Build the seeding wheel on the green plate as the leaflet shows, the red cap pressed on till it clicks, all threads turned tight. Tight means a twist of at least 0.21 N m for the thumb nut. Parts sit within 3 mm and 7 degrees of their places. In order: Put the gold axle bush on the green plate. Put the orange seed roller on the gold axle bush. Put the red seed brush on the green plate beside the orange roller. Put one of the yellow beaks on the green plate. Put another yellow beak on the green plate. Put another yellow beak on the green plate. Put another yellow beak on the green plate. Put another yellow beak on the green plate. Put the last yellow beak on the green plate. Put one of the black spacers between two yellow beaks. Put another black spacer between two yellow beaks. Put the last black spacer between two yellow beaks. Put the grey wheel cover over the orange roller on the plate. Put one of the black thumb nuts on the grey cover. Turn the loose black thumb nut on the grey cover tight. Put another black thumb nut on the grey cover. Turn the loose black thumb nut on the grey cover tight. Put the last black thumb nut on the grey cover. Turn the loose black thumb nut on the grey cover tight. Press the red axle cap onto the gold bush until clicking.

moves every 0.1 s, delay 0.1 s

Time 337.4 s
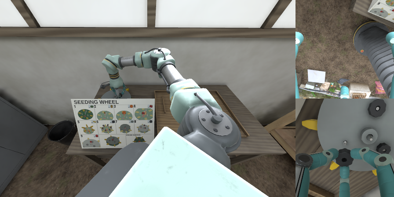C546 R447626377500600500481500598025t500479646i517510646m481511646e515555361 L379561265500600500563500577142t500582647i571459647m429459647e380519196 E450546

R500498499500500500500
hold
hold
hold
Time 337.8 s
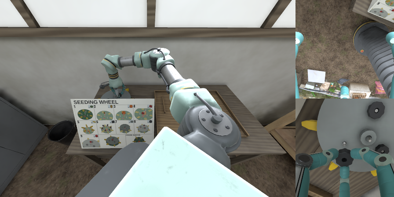C546 R446626377500600500481500598025t500479646i517510646m481511646e514555361 L379561265500600500563500577142t500582647i571459647m429459647e379519196 E450546

Re494492499 Le500501502
Re493485498
Re491479497
Re488479497
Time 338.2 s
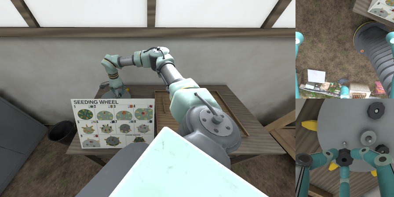C546 R446626377500600500481500598025t500479646i517510646m481511646e513551361 L379561265500600500563500577142t500582647i571459647m429459647e379519196 E450546

Re487478496
Re487477495
Re487477494
hold
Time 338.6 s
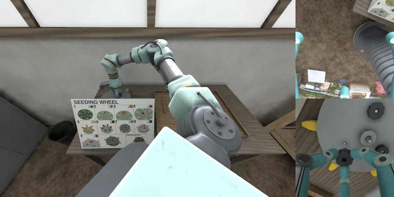C546 R446626377500600500481500598025t500479646i517510646m481511646e511543360 L379561265500600500563500577142t500582647i571459647m429459647e379519196 E450546

Re490489496
hold
hold
hold
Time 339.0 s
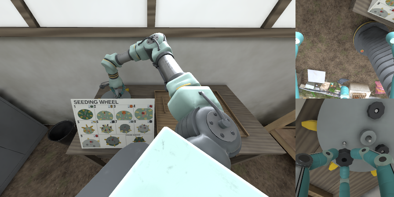C546 R446626377500600500481500598025t500479646i517510646m481511646e509540359 L379561265500600500563500577142t500582647i571459647m429459647e379519196 E450546

hold
hold
R501510499500483500500e498514501
R501520499500467500500e494522502
R502529499500455500500e494527502
